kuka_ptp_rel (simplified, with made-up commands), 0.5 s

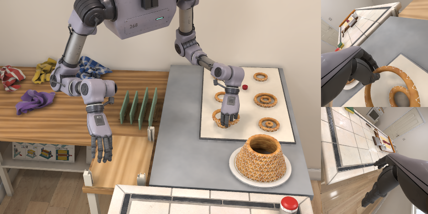R joints -20 22 135 -1 -79 9, 360 -379 252, 0 -29 -96, 100 0 0, 96, tips 15 -12 123, 26 105 124, 5 106 125, -16 106 122, -40 102 103. L joints -19 9 115 31 -72 -46, 327 242 85, -5 6 -100, -68 73 7, 9, tips 16 -35 124, 22 -60 124, 5 -59 124, -12 -42 56, -28 -40 51. Torso joints 717. Base. Camera 1443 -761 1253, -70 41 -59, 53 85 -3

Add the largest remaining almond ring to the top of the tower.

R: PTP_REL {A1 -0.08, A2 0.10, A3 0.02, A4 0.03, A5 0.04, A6 0.08}
L: PTP_REL {A1 17.16, A2 -3.65, A3 -4.16, A4 -1.61, A5 -14.70, A6 -0.47}
L: GRIP(0.0)
L: SET_thumb({thumb_x -0.7, thumb_y -1.5, thumb_z -0.4})
L: SET_middle({middle_x 0.0, middle_y 1.1, middle_z 0.4})
